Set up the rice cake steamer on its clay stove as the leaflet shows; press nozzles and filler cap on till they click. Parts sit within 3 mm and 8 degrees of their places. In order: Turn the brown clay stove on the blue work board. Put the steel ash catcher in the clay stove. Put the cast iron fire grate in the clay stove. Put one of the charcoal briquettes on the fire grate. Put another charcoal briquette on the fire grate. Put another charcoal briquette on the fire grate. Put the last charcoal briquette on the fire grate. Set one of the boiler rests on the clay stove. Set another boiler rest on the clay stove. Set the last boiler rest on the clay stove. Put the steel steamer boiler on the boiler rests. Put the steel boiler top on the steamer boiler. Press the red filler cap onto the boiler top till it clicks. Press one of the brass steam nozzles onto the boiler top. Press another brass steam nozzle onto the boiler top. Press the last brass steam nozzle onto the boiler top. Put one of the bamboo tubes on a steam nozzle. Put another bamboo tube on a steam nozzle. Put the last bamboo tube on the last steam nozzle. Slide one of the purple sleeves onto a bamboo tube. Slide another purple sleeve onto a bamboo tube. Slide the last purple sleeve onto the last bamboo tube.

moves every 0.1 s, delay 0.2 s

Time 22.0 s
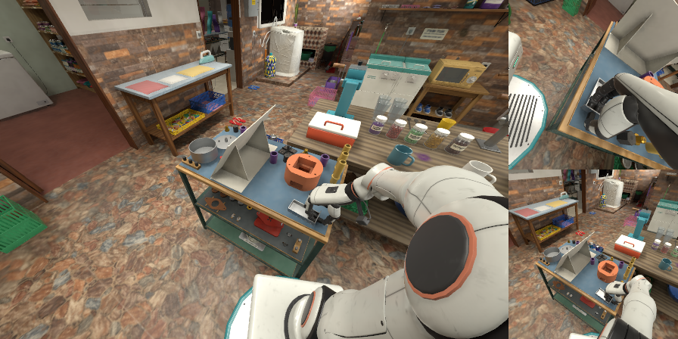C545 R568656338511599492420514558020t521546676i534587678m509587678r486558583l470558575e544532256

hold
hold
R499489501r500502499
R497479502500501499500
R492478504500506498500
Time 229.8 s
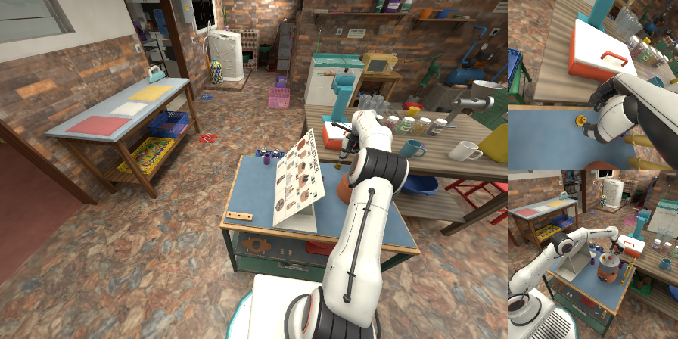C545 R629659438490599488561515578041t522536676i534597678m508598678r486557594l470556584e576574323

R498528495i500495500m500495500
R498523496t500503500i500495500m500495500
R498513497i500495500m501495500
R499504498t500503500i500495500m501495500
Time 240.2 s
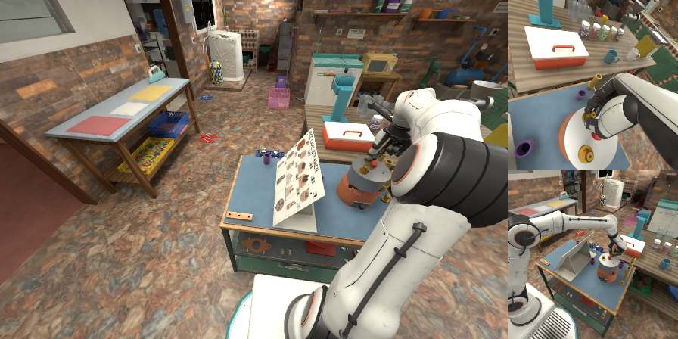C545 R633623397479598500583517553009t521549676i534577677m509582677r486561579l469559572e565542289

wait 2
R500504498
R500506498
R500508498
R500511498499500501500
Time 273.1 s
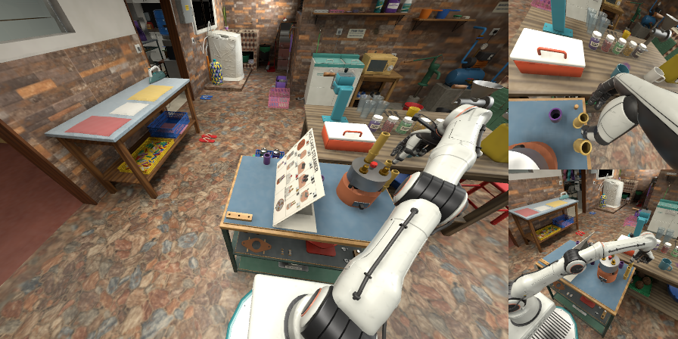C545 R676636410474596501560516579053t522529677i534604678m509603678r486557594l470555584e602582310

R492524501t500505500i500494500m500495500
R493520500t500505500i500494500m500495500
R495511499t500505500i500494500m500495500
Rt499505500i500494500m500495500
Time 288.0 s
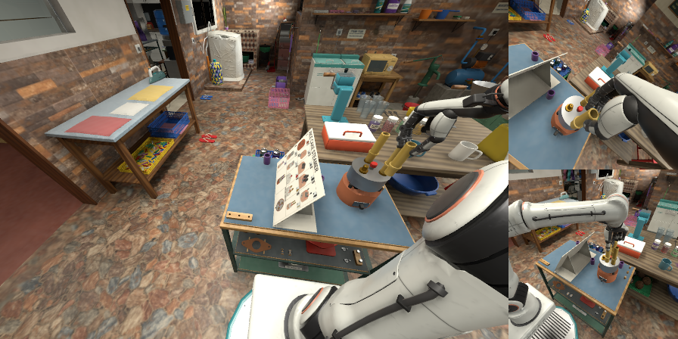C545 R626583367500600500497500600021t521544677i535585678m509587677r485561580l469559573e556534267

R493511525
R501510514501500500500
R502505505
hold
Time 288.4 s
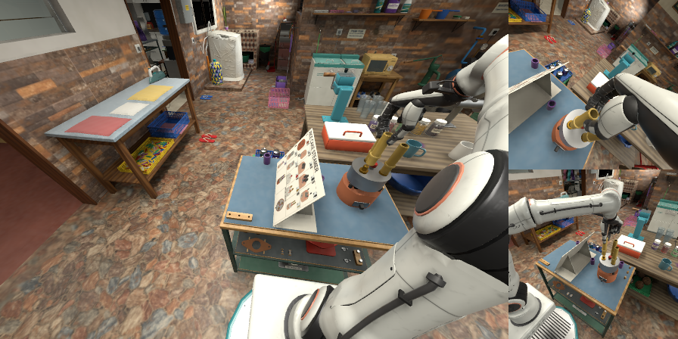C545 R619585380499600499497501600021t521544677i535585678m509587677r485561580l469559573e558535271

hold
hold
hold
R500500499
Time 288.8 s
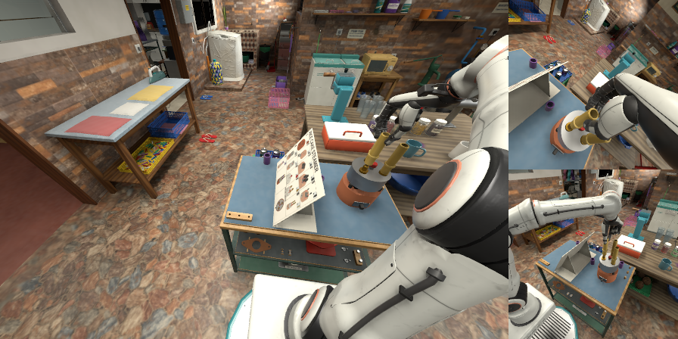C545 R619586381500600500497500600021t521544677i535585678m509587677r485561580l469559573e558535271

hold
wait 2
R500500499
R500503499500500501500t503517495i497491497
R501505500499500501500
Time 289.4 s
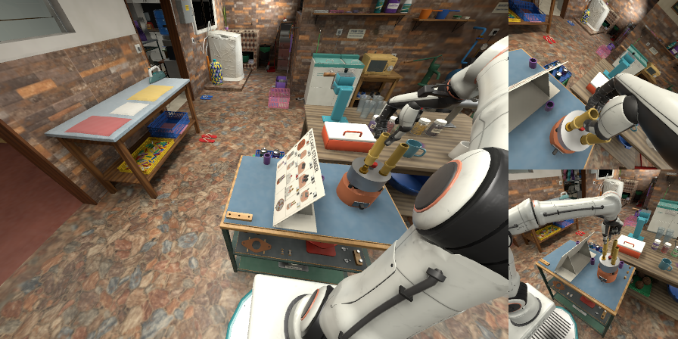C545 R620586381500600500497500600021t521544677i535585678m509587677r485561580l469559573e558535271

R501505500499500501500
R500504500499500501500
R500505499
R500505499
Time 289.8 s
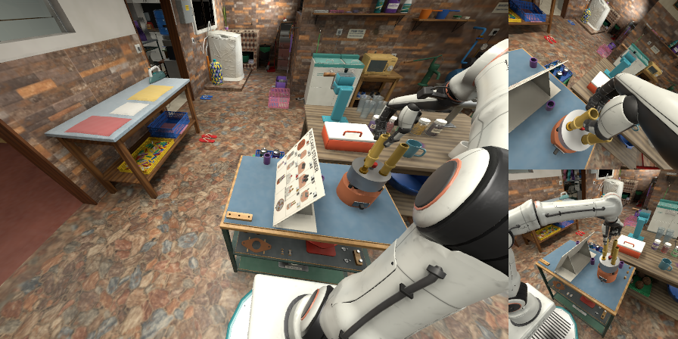C545 R620589381498600499497501600021t522544677i534586679m509587677r485561580l469559573e559535272

R500505499
R499504499
R499505499
R500505499
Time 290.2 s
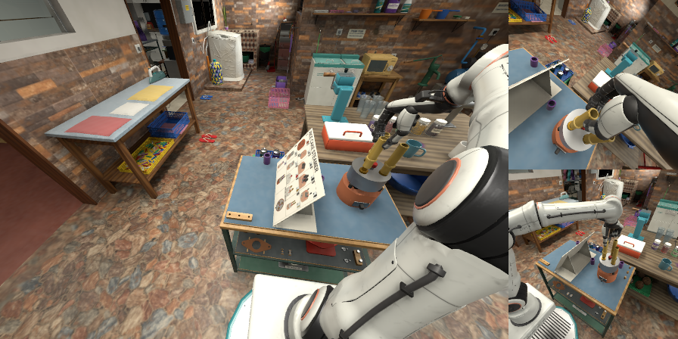C545 R620591381498600499497501600021t522544677i534586679m509587677r485561580l469559573e559535272

R500505499
R499505499
R499505499
R500504499
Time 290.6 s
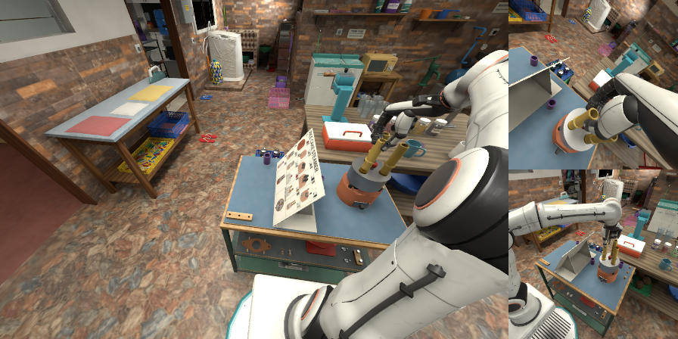C545 R620594381498600499497501600021t522544677i534586679m509587677r485561580l469559573e559535272

R500505499t501516496m499494498
R499505499
R499504499
R500499499
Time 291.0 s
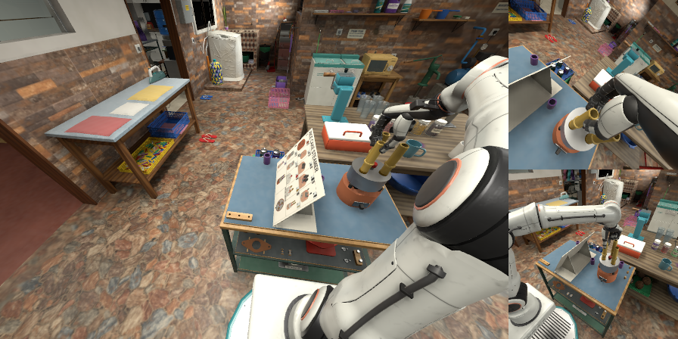C545 R620596381498600499497501600021t522544677i534586678m509586678r485561580l469559573e559535272

hold
hold
hold
hold
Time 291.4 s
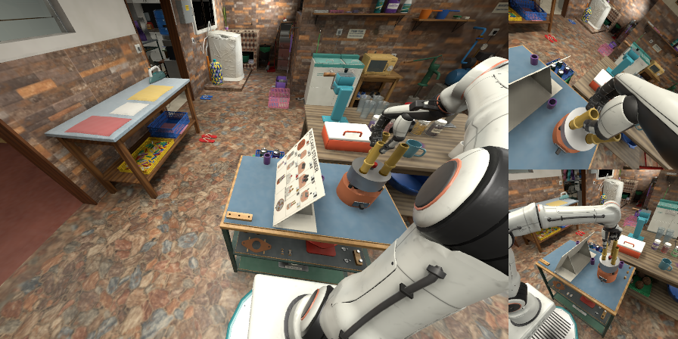C545 R620596381498600499497501600022t521543677i534586679m508587678r485561580l469559573e559535272

hold
R500500500t501509498i499495499m500497499
R500501500t500501500i500499500m500499500
Rt500499500i500501500m500501500
R499501499t500499500i500502500m500502500
R499500499t500499500i500502500m500503500
R499496499t500498500i500502500m500503500
R500487499t500495500i500506500m500505500r500498503l500499502
R500476499500499500500t500497500r500497509l500499505
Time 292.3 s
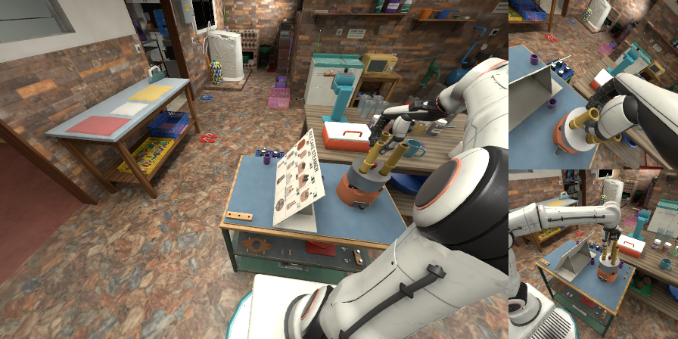C545 R620596381498600499497501600027t521541677i534589679m508589678r485561580l469559573e559535272

R498466501498498500500t500500499i500503499r500499507l500498504
R495464502496495499500r500499504l501498507
R490477504493491498500t500501500r500500503
R486493506491487497500l500501504
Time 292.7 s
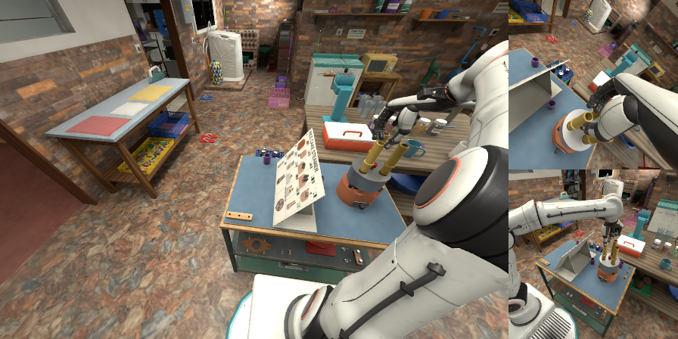C545 R619583381499600496493504600033t521539676i534594678m508594678r486558587l469557579e561536274

R484503507490485496500r500500503l501500502
R482506507489485495500r500500503l501500502
R482509506490485495500r500500503
R482513506490485495500r500500502l501499501
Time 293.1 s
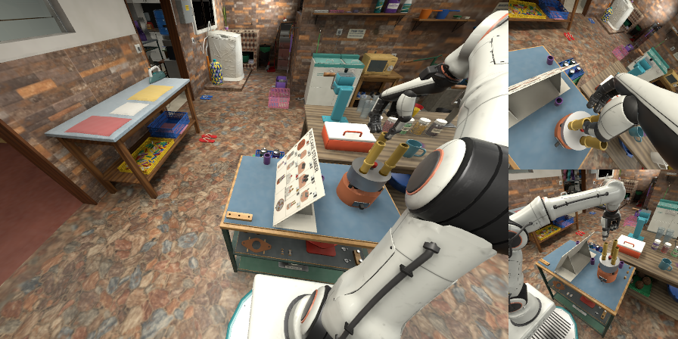C545 R614582383506599485476516596033t521539677i534594678m508594678r486558591l469557583e564539283

R483522505491485494500
R483532505492486493500
R485542503493488494500
R489548502495491496500r500500501
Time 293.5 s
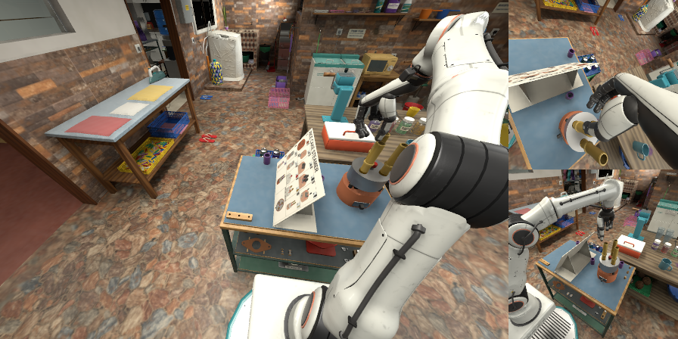C545 R607590385520594474458532585033t521539677i534594678m508594678r486557593l470556584e563541289

R493552501497494497500
R495552500499496498500
R497550499500498499500
R498547499501499500500
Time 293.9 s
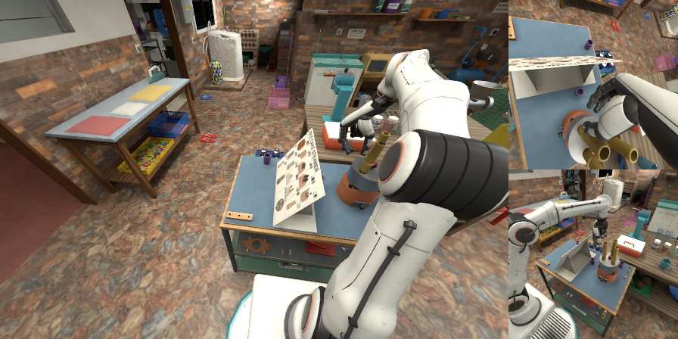C545 R604612386529590469450542576033t521539677i534594678m508594678r486557594l470555584e561541291

R499537499
R499525498
R500511498
hold
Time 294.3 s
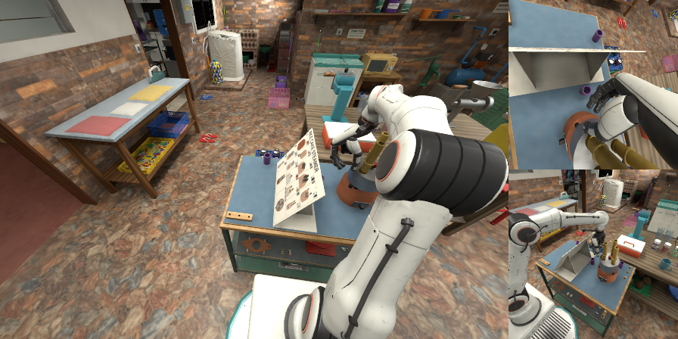C545 R603631386530590469449543575033t521539677i534594678m508594678r486557594l470555584e561542292

hold
hold
R501499500
R503499501
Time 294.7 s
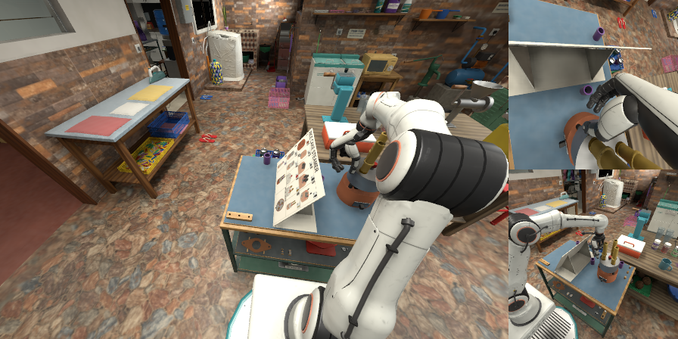C545 R603632386530590470449542575033t521539677i534594678m508594678r486557594l470555584e561542292

R503499500
R503499500
hold
hold
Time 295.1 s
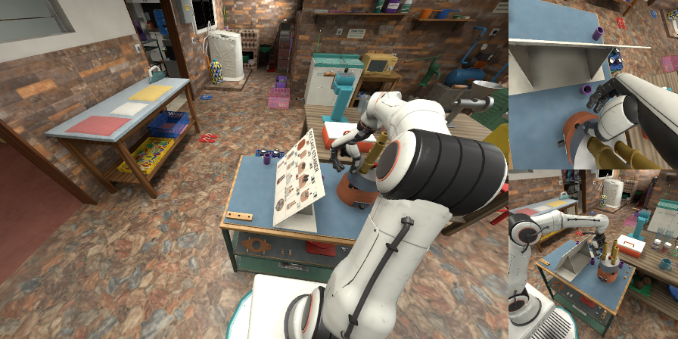C545 R605632387530590470449542575033t521539677i534594678m508594678r486557594l470555584e562542293

hold
hold
R501499499
hold
R501499499
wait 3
R501499499
Rt499499499
R502499499
Rt498498500
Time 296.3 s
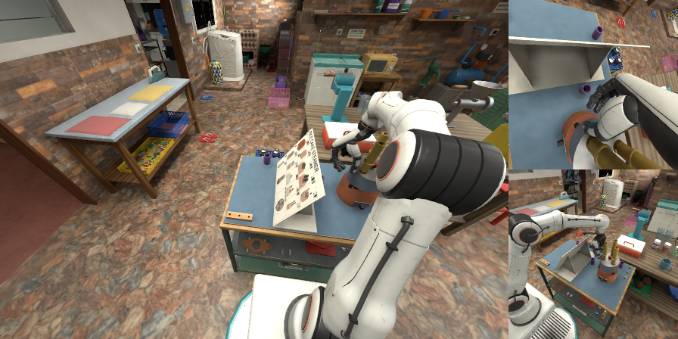C545 R605632387530590470449542575032t522540677i534594678m508594678r486557594l470555584e562543293

hold
hold
hold
R494498498
R488495497t498499500
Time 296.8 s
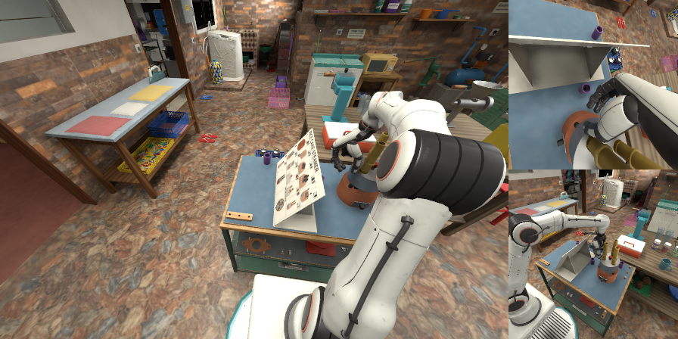C545 R606632387530591470449542575033t522539676i534594678m508594678r486557594l470555584e562543293

R487487497
R489481497t501501500
R492478497
R495480498
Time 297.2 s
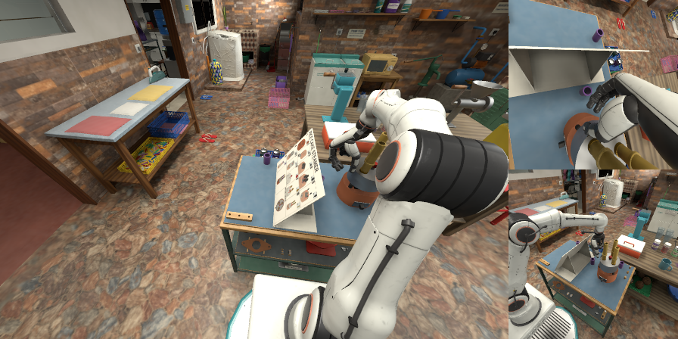C545 R601629386530591470449542575034t520538676i534594678m508594678r486557594l470555584e560541290

R498488499
R499496499
hold
hold
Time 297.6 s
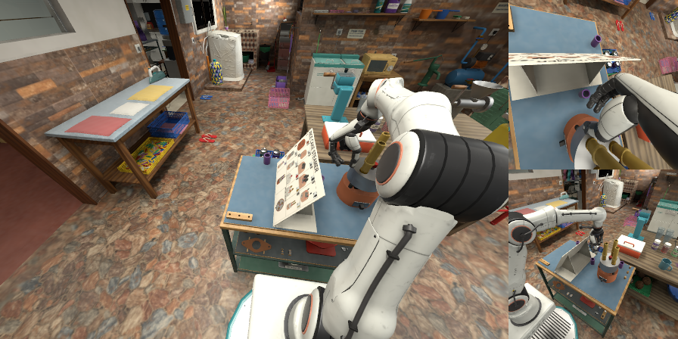C545 R599622386530591470449542575033t521539676i534594678m508594678r486557594l470555584e559540289

R500487499t500497500i500503500m501503500
R500474500t500491500i500509500m501509500
R496460503500501500500t500486500i500514500m500514500
R491454507501502501500t500487500i500513500m500512500
